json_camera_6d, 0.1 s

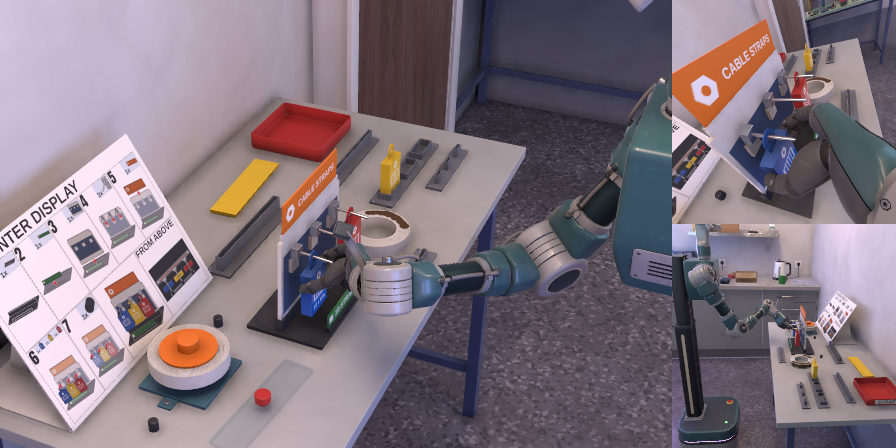R -31 83 1695, -73 29 62, 42 -52 74, 54, tips 15 11 124, 24 80 125, 7 80 125, -10 43 56, -22 42 51. Base. Camera 1893, 0 -84 -55
{"arm": {"position": [-0.031, 0.083, 1.695], "rotation": [-0.538, -0.804, -0.254, 0.423, -0.518, 0.743], "gripper": 0.054, "thumb": [0.015, 0.011, 0.124], "index": [0.024, 0.080, 0.125], "middle": [0.007, 0.080, 0.125], "ring": [-0.010, 0.043, 0.056], "little": [-0.022, 0.042, 0.051]}, "base": [0.000, 0.000, 0.000]}

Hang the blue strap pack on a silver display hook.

{"arm": {"position": [-0.031, 0.083, 1.695], "rotation": [-0.538, -0.804, -0.254, 0.423, -0.518, 0.743], "gripper": 0.056, "thumb": [0.015, 0.011, 0.124], "index": [0.024, 0.082, 0.125], "middle": [0.007, 0.082, 0.125], "ring": [-0.011, 0.042, 0.056], "little": [-0.021, 0.041, 0.051]}, "base": [0.000, 0.000, 0.000]}
